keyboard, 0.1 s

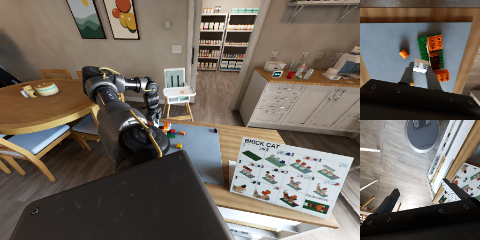R 340 321 -83, 0 100 0, -39 0 92, 110. L -165 547 617, 1 100 0, 38 0 92, 31. Base. Head 67 39. Camera 690, 0 63 78, 100 0 0

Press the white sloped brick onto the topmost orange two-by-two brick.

L> a7 r4 w6 q4 x31
